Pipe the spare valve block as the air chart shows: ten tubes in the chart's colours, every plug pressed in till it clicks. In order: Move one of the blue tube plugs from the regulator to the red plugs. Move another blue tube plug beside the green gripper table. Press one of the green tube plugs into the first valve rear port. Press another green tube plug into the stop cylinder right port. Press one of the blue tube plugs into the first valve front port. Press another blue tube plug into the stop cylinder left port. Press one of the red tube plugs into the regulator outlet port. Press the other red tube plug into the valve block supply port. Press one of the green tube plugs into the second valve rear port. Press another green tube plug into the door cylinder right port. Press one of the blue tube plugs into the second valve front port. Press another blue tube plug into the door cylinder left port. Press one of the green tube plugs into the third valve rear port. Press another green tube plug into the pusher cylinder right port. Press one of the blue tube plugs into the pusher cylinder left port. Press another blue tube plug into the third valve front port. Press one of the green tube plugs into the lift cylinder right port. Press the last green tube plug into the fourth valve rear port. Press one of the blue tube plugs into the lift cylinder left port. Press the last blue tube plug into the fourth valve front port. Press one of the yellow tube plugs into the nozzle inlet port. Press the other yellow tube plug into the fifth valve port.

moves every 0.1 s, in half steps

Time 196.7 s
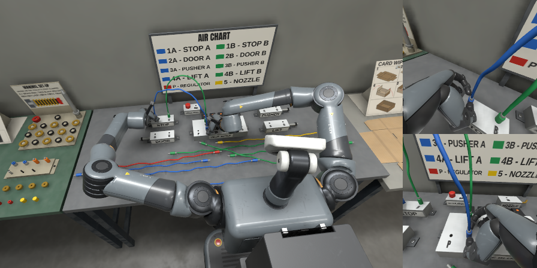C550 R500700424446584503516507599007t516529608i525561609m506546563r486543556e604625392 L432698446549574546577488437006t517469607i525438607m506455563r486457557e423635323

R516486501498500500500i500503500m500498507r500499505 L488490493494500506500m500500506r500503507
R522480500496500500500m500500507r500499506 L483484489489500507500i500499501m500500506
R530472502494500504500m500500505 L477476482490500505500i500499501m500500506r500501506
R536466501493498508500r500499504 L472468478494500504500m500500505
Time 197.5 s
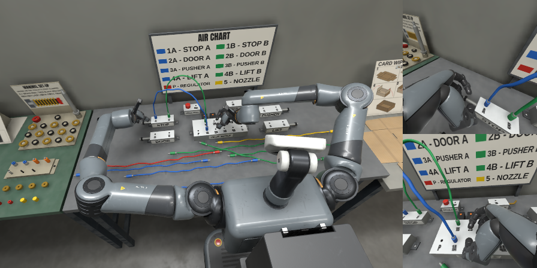C550 R513687422436577498514514598010t517527608i526565609m506544574r487541566e623622386 L422686432549576543577485438009t517472608i526435609m506457574r487460566e422638308

R516482451499500508500 L502484396
R512490445 L508492386500502498500e525546383
R512496445498500498500 L514496387500504502500
R518498451499500492500 L520498397498506506500
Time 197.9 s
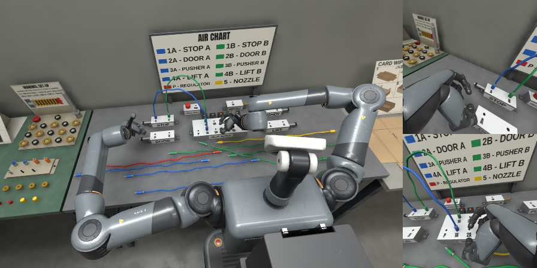C550 R516685411434575497514515598010t517527608i526565609m506544574r487541566e628619382 L424684409550574545577486437010t517472608i526435609m506456575r487460566e427647284

R531500464497504484500 L526502424491514517500
R544504477494506473500 L534504450486522529500
R557508492492506465500 L540508477489526537500
R566512501491508459500e503482484 L543510493495526542500e502496498
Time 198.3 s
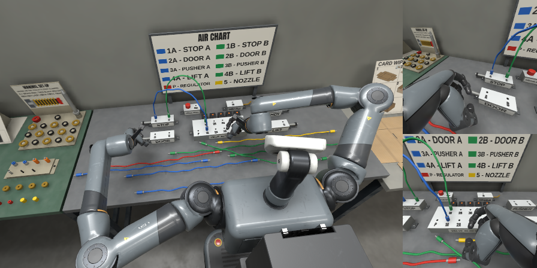C550 R525686405448585497520515597010t517527608i526565609m506544574r487541566e630616379 L430685396539586533570496429010t517472608i526435609m506456575r487460566e433648274

R570510505491510455500e497480488 L544510501497526544500e498496504
R572510507491510453500e490484493 L544510505497528544500
R572512509492508451500e486486497 L544512505495528546500
R572512509492508451500 L546512505493528548500
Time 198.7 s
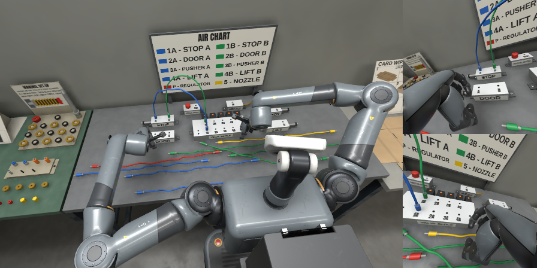C550 R542688406478597495532512594010t517527608i526565609m506544574r487541566e629613377 L438688397514596525552514416010t517472608i526435609m506456575r487460566e432646276

R572512509491510453500 L546510507493528548500
R570510509491510455500 L544510505493528546500
R560510508493508459500 L538510505493524538500
R548510505494506468500 L530508504492518527500
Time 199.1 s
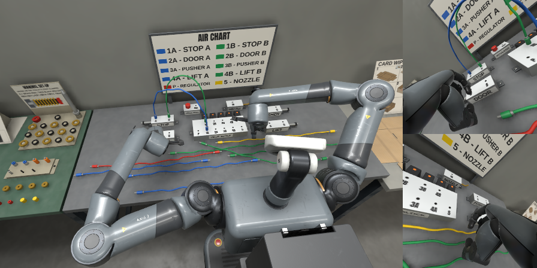C550 R557690408509599490541506591010t517527608i526565609m506544574r487541566e626611378 L447690398486597520528523407010t517472608i526435609m506456575r487460566e429642282

R532506504496504478500 L522506504493510516500
R520504503497504486500 L514504501496504506500
R510502503499502492500
R504500500
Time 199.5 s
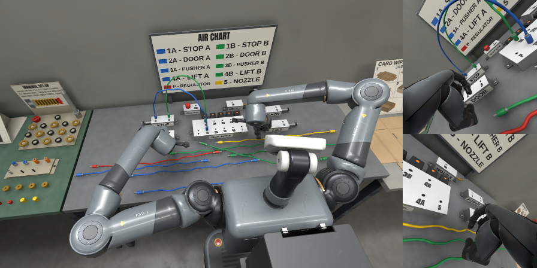C550 R563691409520597487544503590010t517527608i526565609m506544574r487541566e624611378 L449691398480596517522521405010t517472608i526435609m506456575r487460566e428641286

hold
hold
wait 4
R500502502
hold
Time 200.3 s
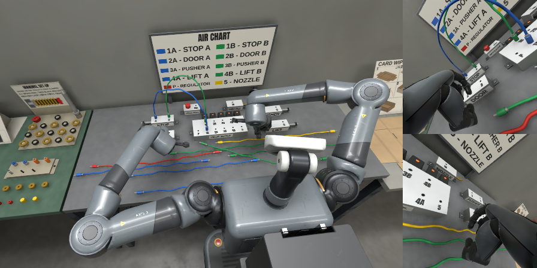C550 R563691409520597487544503590010t517527608i526565609m506544574r487541566e624611379 L449691398480597517522521405010t517472608i526435609m506456575r487460566e428641286

R500500500
hold
B498500499
B490500498
B479500498
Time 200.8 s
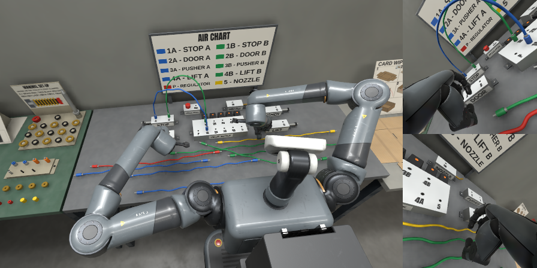C550 R564692408520597487545503589010t517527608i526565609m506544574r487541566e625611376 L450691398481597517521521405010t517472608i526435609m506456575r487460566e428641285

B468500501
B459499505
B450499504
B443499501
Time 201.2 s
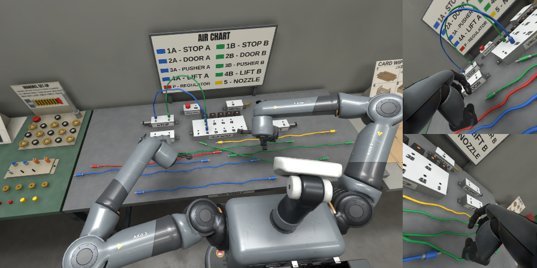C550 R567691390520597486546503589010t517527608i526565609m506544574r487541566e627611358 L453691382481597517520521404010t517472608i526435609m506456575r487460566e429641270

B438499498
B434499497
B432499495
B433499494
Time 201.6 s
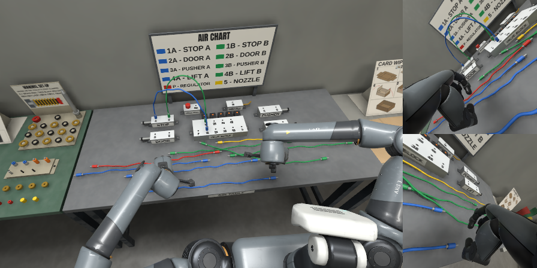C550 R571691362520597486547503588010t517527608i526565609m506544574r487541566e630611329 L457691356481597518518521404010t517472608i526435609m506456575r487460566e431641244

B436499493
B439499493
B445499493
B453499493
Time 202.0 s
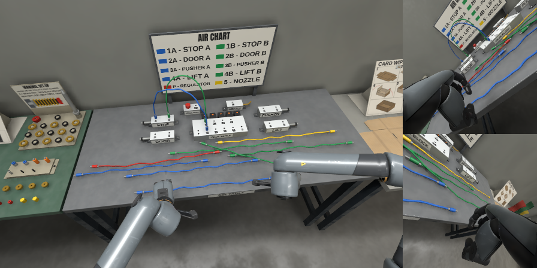C550 R574691335520597486549503587010t517527608i526565609m506544574r487541566e633611302 L460691330481596518517522404010t517472608i526435609m506456575r487460566e432641220

B462499494
B472499494
B483499496
hold
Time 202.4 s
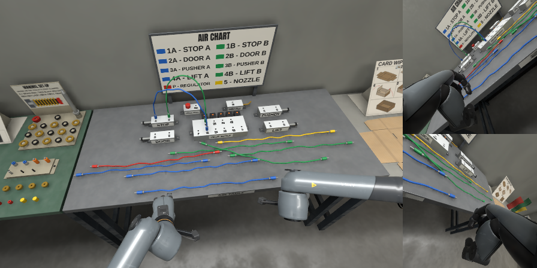C550 R576691322519597486550502587010t517527608i526565609m506544574r487541566e635611288 L462690318482596519516522404010t517472608i526435609m506456575r487460566e433641208

B505499507
B516499520
R498502504 B526500537
R496502504 B535501551
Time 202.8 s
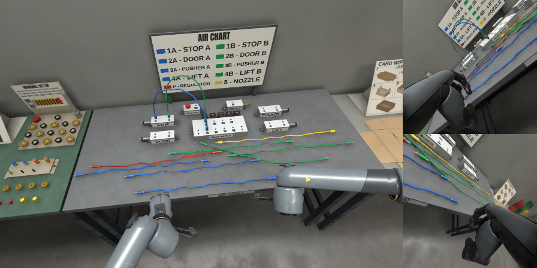C550 R571691328520597487546503589010t517527608i526565609m506544574r487541566e631611297 L458690320481596518520522404010t517472608i526435609m506456575r487460566e433641209

L496502502 B543502562
B549502568
B554503574
R498500502 B556504579
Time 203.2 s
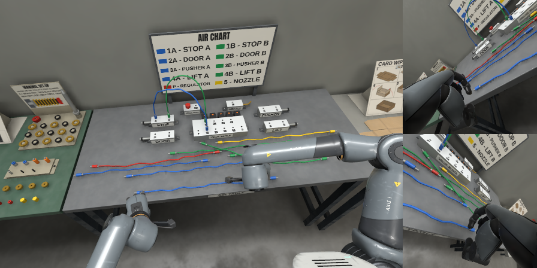C550 R546691350522597491528503596010t517527608i526565609m506544574r487541566e611611331 L436691320478596514538522410010t517472608i526435609m506456575r487460566e434641206

L498502500 B557504580
B555504576
B552504571
B546503564
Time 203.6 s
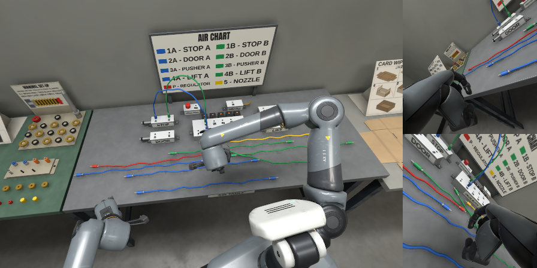C550 R511691368524597496506503600010t517527608i526565609m506544574r487541566e580611364 L411691315475597508557521421010t517472608i526435609m506456575r487460566e435641202

B540502553
B531502541
B521501529
R504498496 L504496498 B511501514
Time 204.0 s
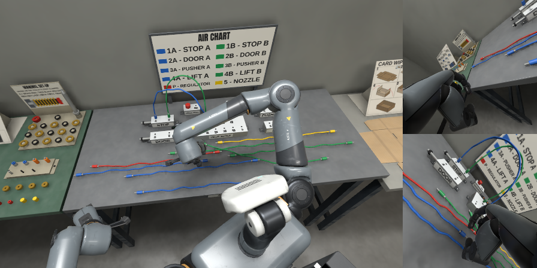C550 R491692375524597499493503600010t517527608i526565609m506544574r487541566e558611380 L399691309475597505567521428010t517472608i526435609m506456575r487460566e437641200

R508498499 L504496500
hold
hold
R498500500 L500500500
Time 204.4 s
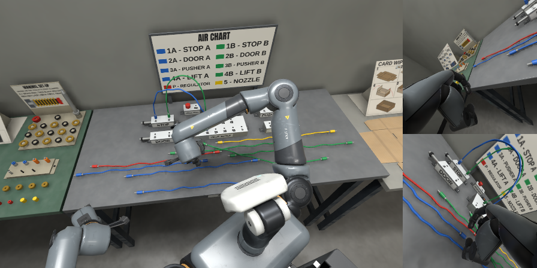C550 R490691376524597499492503600010t517527608i526565609m506544574r487541566e558611381 L398691309474597505567522429010t517472608i526435609m506456575r487460566e436641201

hold
hold
hold
R504500502500500498500 L497500508498502502500
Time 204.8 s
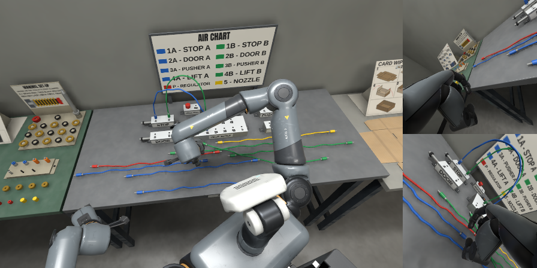C550 R490691376524597499492503600010t517527608i526565609m506544574r487541566e558611381 L398691309474597505567521429010t517472608i526435609m506456575r487460566e436641201

R506502506502502494500 L493502520496504506500
R511506513503502490500 L483504539493506510500
R517506517505502486500 L476506556491510513500
R522508522507504480500 L470510576487514517500
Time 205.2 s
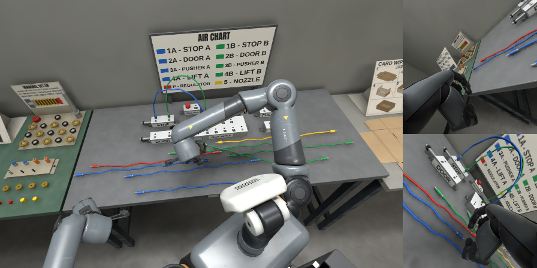C550 R492692378531595501494501600010t517527608i526565609m506544574r487541566e556611381 L394691317468595502562522425010t517472608i526435609m506456575r487460566e427638209

R526510526508506478500 L468510588484516521500
R528510528508506476500 L463510596484516523500
R530510528510506475500 L463510598484518525500
R532510528510506475500 L463510598482518525500e458488609
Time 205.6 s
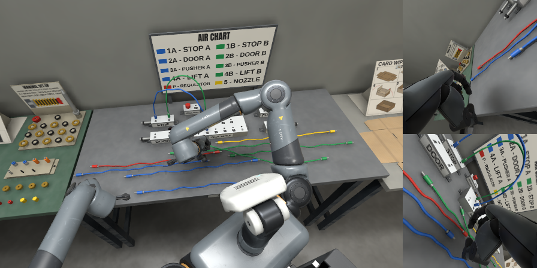C550 R499694384547588505498495600010t517527608i526565609m506544574r487541566e553612381 L386693336454588495549521415010t517472608i526435609m506456575r487460566e413634231

R530510526508506475500e475492490 L463510596482518525500
R530512528508506475500e471486482 L461508595484518525500
R528510528510504477500e471492486 L461512595484518525500
R528510526510504477500 L461512593484518525500
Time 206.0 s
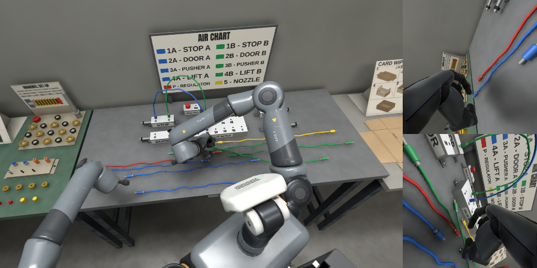C550 R506696390562578508501489599010t517527608i526565609m506544574r487541566e547611378 L377695357438578491534516408010t517472608i526435609m506456575r487460566e408634255

R528510526510506477500 L463510592484518523500
R526510524508504478500 L468508580486516521500
R521506518505504482500 L475506564489514517500
R513504511505502490500 L483504541493510512500
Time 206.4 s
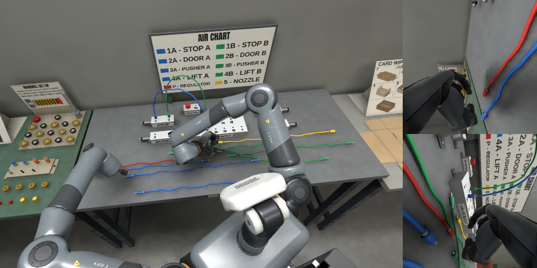C550 R512697395574567510502483599010t517527608i526565609m506544574r487541566e543613378 L370697375426567490522510403010t517472608i526435609m506456575r487460566e408636272

R508502507502502494500 L488502521498506506500
L493500508
R502500500500500498500 L496500504500502502500
hold
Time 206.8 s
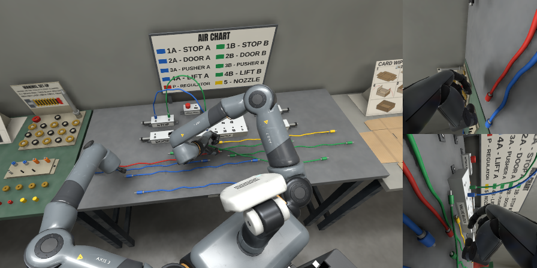C550 R513698396576564510502482598010t517527608i526565609m506544574r487541566e542613379 L368697378424565491519509402010t517472608i526435609m506456575r487460566e408637275

hold
hold
hold
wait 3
R500512500500498500500 L500502500502500500500
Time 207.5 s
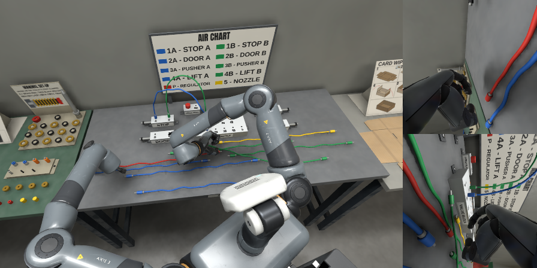C550 R513698396576564510502482598010t517527608i526565609m506544574r487541566e542613379 L368697378424565491519509402010t517472608i526435609m506456575r487460566e408637275

R500526500500496500500 L500506500504500500500
R502538500500494500500 L500510500504502500500
R502542500 L500512500504502500500
R500536498 L500512500
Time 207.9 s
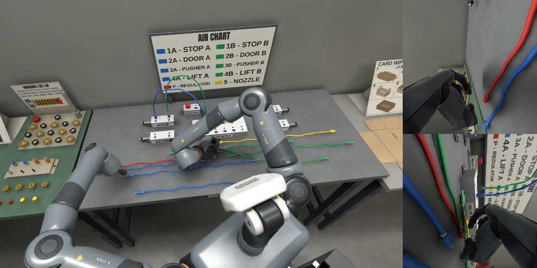C550 R513705397576564512499482598010t517527608i526565609m506544574r487541566e539617380 L368699378424565494518512402010t517472608i526435609m506456575r487460566e408638274

R500524496 L500512500
R503512490502498500500 L500512500
R503504484504498500500 L500514500
R503502480508500503500 L500522500
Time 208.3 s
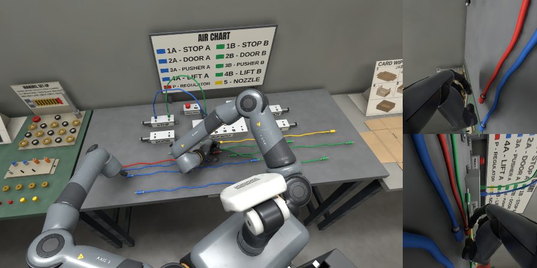C550 R513708394575564515498480598010t517527608i526565609m506544574r487541566e537619380 L368703378424565494518512402010t517472608i526435609m506456575r487460566e408639275

R503504482510500503500 L500528500
R503506488510500503500 L500530500
R500508496508500501500 L500526500
R500508502 L500518500
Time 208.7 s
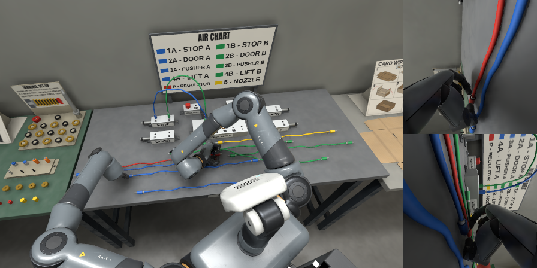C550 R514710392575564519498473596010t517527608i526565609m506544574r487541566e534620379 L368709378424565494518512402010t517472608i526435609m506456575r487460566e408641277

R500504504 L500510500
hold
Rt501501500
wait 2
Rt502501500 Lt501500500
